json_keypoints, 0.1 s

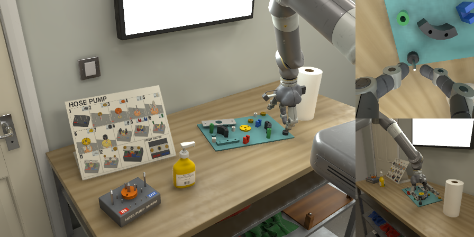R 585 -194 892, 4 -16 -99, 94 -33 9, 17, tips 0 -22 176, 30 119 162, 0 19 178, -30 125 157. Base. Camera -308 716 1535, 80 -38 -46, -44 -90 -1
{"arm": {"points": [580.3, -175.1, 1010.9, 567.2, -187.9, 890.8, 602.0, -200.2, 894.1], "thumb": [0.0, -21.6, 175.8], "index": [30.3, 118.6, 162.3], "middle": [0.0, 18.7, 177.7], "ring": [-30.3, 124.8, 157.0]}, "base": [0.0, 0.0, 0.000]}

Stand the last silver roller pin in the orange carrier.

{"arm": {"points": [580.1, -175.0, 1005.7, 567.4, -187.9, 885.7, 602.1, -200.2, 889.0], "thumb": [0.0, -21.6, 175.9], "index": [30.3, 124.2, 156.7], "middle": [0.0, 19.1, 177.8], "ring": [-30.3, 124.8, 157.2]}}
